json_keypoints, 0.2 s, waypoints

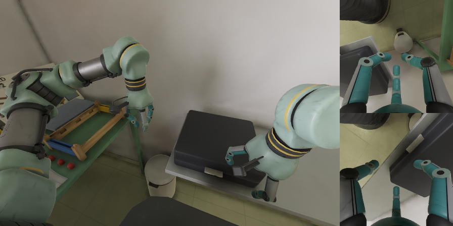R 362 -110 138, 19 2 -98, 95 23 19, 87, tips 0 -51 147, 44 26 147, -44 26 147. L 418 251 159, 0 -1 -100, -25 97 -1, 27, tips 0 21 146, 19 -11 146, -18 -10 146. Base. Head 20 36. Camera 107 31 479, 76 28 -59, 34 -94 0
{"right": {"points": [339.1, -112.7, 255.4, 311.0, -122.0, 127.5, 412.8, -97.8, 147.8], "thumb": [0.0, -51.5, 146.5], "index": [44.3, 25.5, 146.6], "middle": [-44.5, 25.6, 147.0]}, "left": {"points": [417.7, 251.9, 278.6, 411.9, 273.8, 158.5, 423.3, 228.7, 158.7], "thumb": [0.0, 21.2, 146.4], "index": [18.7, -10.8, 146.3], "middle": [-18.4, -10.3, 146.1]}, "base": [0.0, 0.0, 0.000], "head": [0.349, 0.629]}

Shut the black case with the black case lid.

{"right": {"points": [348.4, -164.1, 267.4, 317.0, -181.3, 140.9, 416.4, -143.9, 156.7], "thumb": [0.0, -51.9, 146.5], "index": [44.4, 25.7, 146.5], "middle": [-45.6, 25.8, 147.0]}, "left": {"points": [418.3, 251.5, 279.2, 412.8, 273.6, 159.1, 423.7, 228.3, 159.3], "thumb": [0.0, 21.1, 146.3], "index": [18.9, -10.9, 146.2], "middle": [-18.9, -10.6, 146.0]}, "base": [0.7, 0.0, 0.000], "head": [0.341, 0.629]}
